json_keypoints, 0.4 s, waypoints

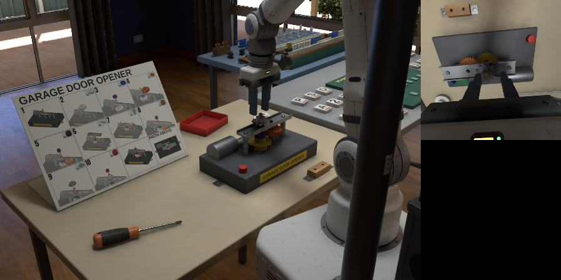R 466 -10 176, 1 1 -100, -25 97 1, 37. Base. Camera -491 636 645, 80 -41 -44, -47 -88 -3
{"arm": {"points": [464.9, -11.4, 296.4, 473.0, -37.8, 176.2, 458.5, 17.3, 176.6]}, "base": [0.0, 0.0, 0.000]}

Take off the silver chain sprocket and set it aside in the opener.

{"arm": {"points": [473.9, -21.9, 268.9, 482.1, -48.9, 148.8, 467.6, 6.2, 148.9]}}
